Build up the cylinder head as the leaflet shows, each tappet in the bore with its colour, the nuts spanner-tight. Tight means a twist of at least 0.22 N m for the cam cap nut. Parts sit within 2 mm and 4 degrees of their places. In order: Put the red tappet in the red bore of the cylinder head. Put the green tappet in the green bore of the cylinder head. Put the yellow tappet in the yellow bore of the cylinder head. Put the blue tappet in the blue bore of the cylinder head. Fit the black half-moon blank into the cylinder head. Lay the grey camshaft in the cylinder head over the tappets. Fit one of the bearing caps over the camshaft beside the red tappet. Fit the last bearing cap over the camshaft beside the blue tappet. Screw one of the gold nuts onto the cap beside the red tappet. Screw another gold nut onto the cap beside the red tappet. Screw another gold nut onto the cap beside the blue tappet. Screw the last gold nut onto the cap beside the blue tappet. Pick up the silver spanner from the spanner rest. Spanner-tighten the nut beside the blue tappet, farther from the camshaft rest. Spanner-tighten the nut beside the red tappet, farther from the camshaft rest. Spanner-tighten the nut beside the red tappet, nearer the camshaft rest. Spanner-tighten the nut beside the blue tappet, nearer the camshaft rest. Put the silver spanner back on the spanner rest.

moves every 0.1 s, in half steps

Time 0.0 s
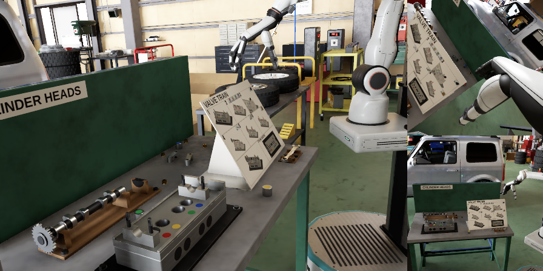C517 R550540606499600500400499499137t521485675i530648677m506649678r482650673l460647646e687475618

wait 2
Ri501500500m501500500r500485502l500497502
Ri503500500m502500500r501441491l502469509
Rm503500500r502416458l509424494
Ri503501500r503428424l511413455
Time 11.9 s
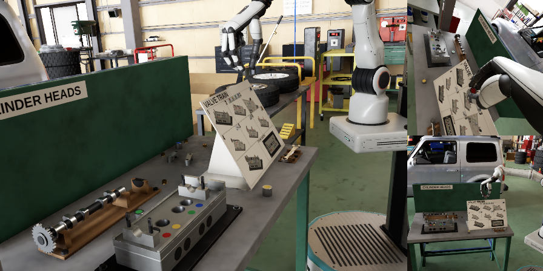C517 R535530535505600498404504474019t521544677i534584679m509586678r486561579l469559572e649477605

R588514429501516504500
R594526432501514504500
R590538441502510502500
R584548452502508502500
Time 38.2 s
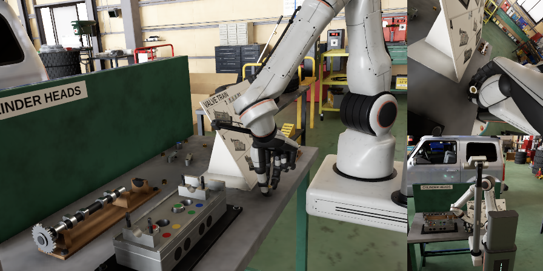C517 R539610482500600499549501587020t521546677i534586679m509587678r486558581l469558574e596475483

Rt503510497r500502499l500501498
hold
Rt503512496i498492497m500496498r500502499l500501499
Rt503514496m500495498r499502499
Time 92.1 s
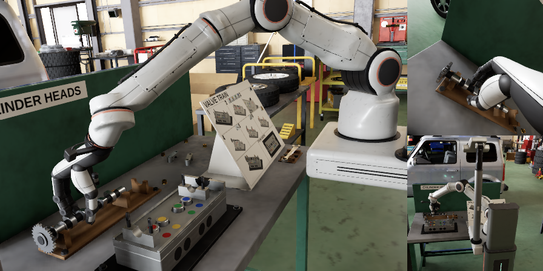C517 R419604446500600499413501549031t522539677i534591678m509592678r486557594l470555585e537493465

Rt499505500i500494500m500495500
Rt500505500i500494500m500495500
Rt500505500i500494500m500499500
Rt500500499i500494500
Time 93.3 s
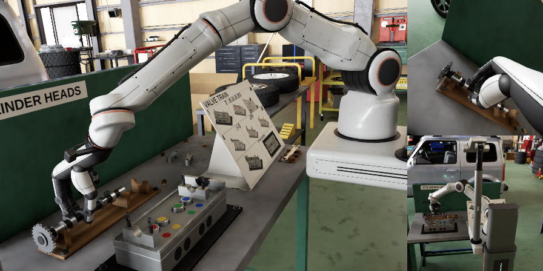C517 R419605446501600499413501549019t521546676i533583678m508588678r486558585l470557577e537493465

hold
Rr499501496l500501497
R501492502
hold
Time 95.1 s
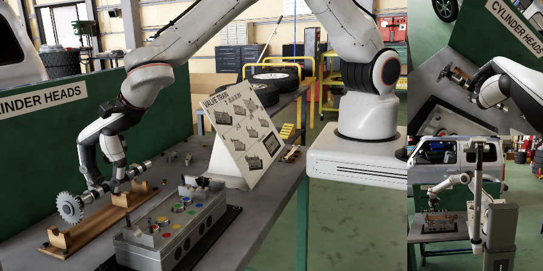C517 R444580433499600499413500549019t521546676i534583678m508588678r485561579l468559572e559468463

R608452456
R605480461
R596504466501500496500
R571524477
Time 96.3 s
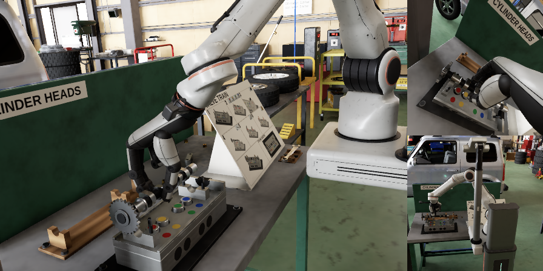C517 R471581422501600499413501549019t521546676i534583678m508588678r485561579l468559572e572460462

hold
R502492499
R502494499
R503494501
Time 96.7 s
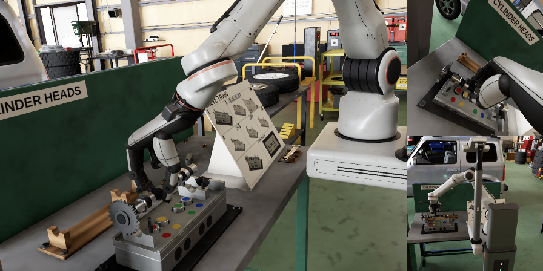C517 R471582422501600499413501549019t521546676i534583678m508588678r485561579l468559572e572460462

hold
hold
hold
R503510501
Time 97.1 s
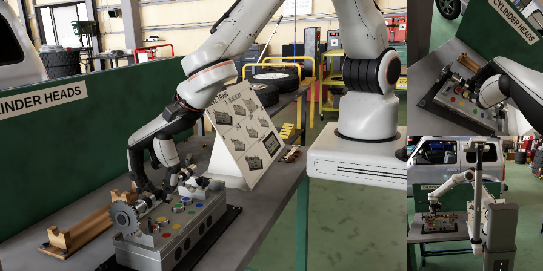C517 R471582422501600499413501549019t521546676i534583678m508588678r485561579l468559572e572460462

R504528501499502498500
R504534501501502497500
R502526499
R503520501500500500500
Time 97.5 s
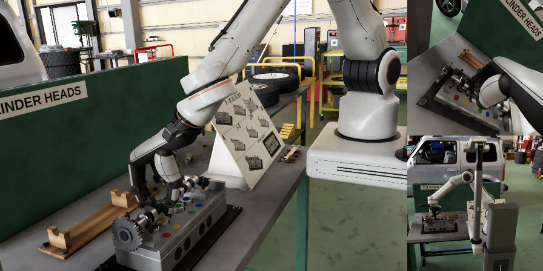C517 R472591422502600500413502550019t521546676i534583678m508588678r485561579l468559572e569463459

R503516503
R503504501
hold
hold
R503492501
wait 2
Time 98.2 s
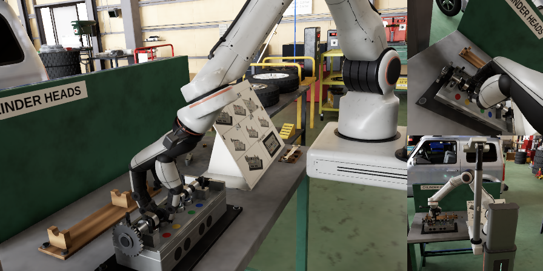C517 R472594422503600499413502550019t521546676i534583678m508588678r485561579l468559572e567464458

hold
R503498501t502519494i498490496m500490496
Rt500499500i500499500m500499500
Ri500501500m500501500
Rt500499500i500502500m500501500
Rt500499500i500502500m500502500
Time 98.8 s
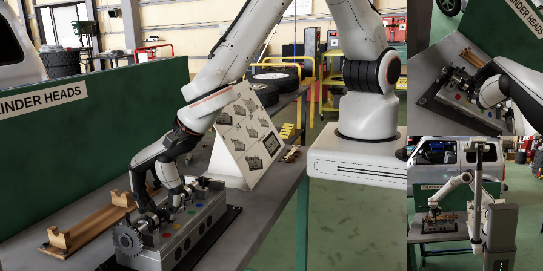C517 R472593422502600499413502550024t521543676i534586678m508590678r485561579l468559572e567464458

Rt500498500i500502500m500502500
Rt500492500i500511500m500508500r500497504l501498504
Rt500490500i500516499m500511499r500498504
Rt500493500i500511499m500508499r500497509l501497508
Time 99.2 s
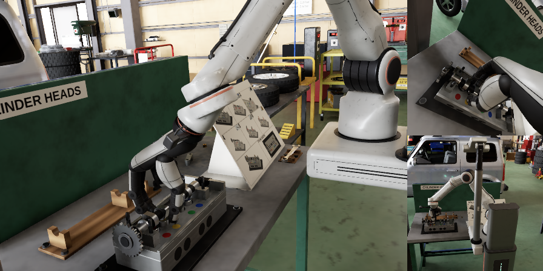C517 R472593422502600499413502550043t521535676i534599678m508600678r485559583l469557576e567464458

Ri500504500m500502500r500500506l500499505
Rr500499504l501499504
Rr500500503l501500502
Ri500499500r500500503l501500502
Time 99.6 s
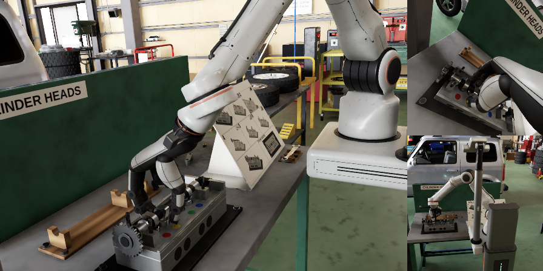C517 R472593422502600499413502550045t521534676i534600678m508600678r486558589l469556581e567464458

Rr500500503l501500502
Rm501500500r500500503l501500502
Rl501500502
Rr500499502
R503486501t501494500i500506500m500506500l500499501
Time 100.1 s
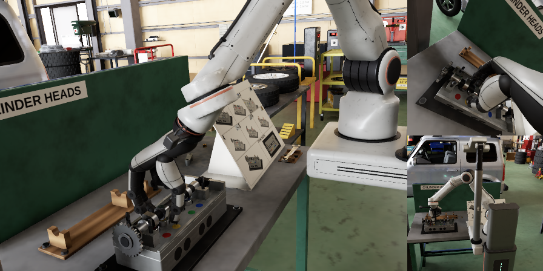C517 R472593422502600499413502550045t521534676i534599678m509600678r486558593l470556584e567464458

R503468501t501488500i500511500m500511500
R502456506t500484500i500516500m500516500
R500450513498504501500t500482500i500517500m500517500
R499452539496510501500t500485500i500514500m500514500
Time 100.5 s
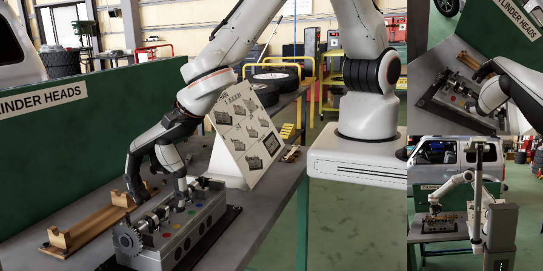C517 R472584424502600498415502552082t521515677i534618678m509618678r486557594l469555584e571461461

R495458572495520504500t500491500
R493468600493528505500
R491476613495534504500
R489484620497540503500
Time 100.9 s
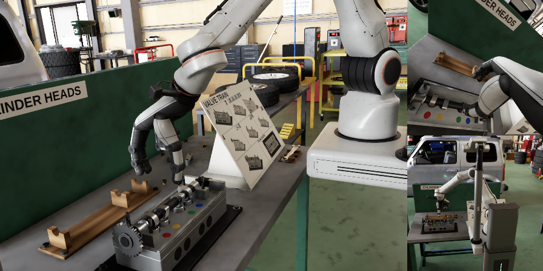C517 R470578446498600494428503569094t521509677i534624678m509624678r486557594l469555584e575456470

R488494618499542503500
R488498623501542504500
R487504621503542501500
R488508623504542501500
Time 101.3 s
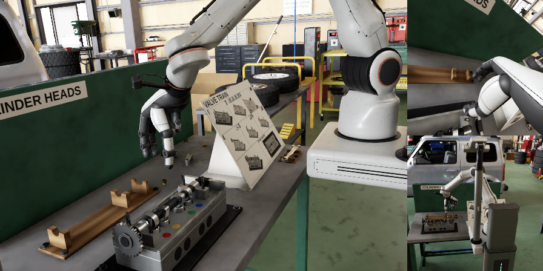C517 R466578472495600494454503589094t521509677i534624678m509624678r486557594l469555584e572456476

R490512622504542501500
R491514620503540501500
R492520622502540499500
R493522619504538499500
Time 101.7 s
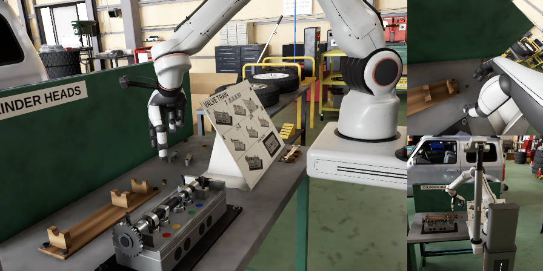C517 R464582498494600496482503598094t521509677i534624678m509624678r486557594l469555584e565459482

R495524618504536501500
R497528618503534501500
R499532619503532501500
R500532616503530503500
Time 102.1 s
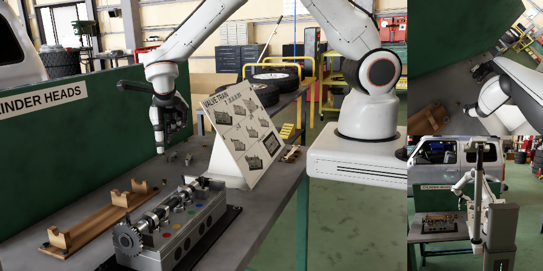C517 R463588524493600498507503600094t521509677i534624678m509624678r486557594l469555584e557464490

R502534616503528503500
R504538613504526505500
R506542614504524505500
R509540609504520505500
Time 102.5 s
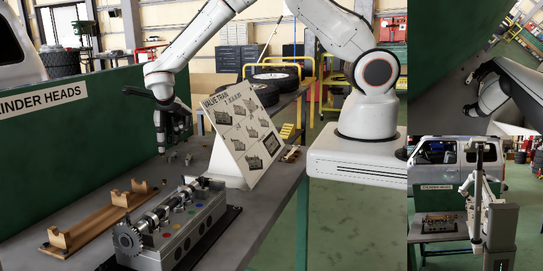C517 R464597550490600500526502597094t521509677i534624678m509624678r486557594l469555584e549471500

R511540604505518507500
R511538585505514507500
R508530561504510505500
R504518537
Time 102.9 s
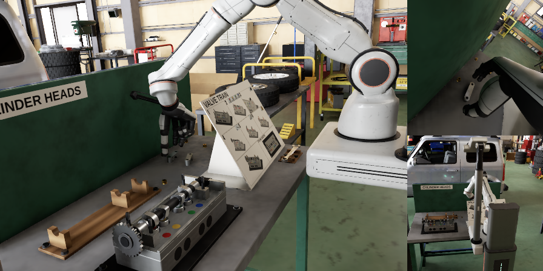C517 R465605566487599503535502594094t521509677i534624678m509624678r486557594l469555584e546477509

R503506514503502503500
hold
hold
hold
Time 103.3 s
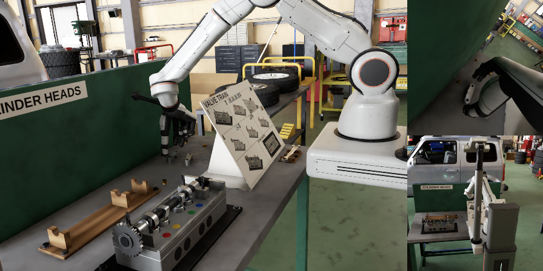C517 R465605567486599504536501593094t521509677i534624678m509624678r486557594l469555584e545478509

hold
hold
R501512502
R501526502
R501532502
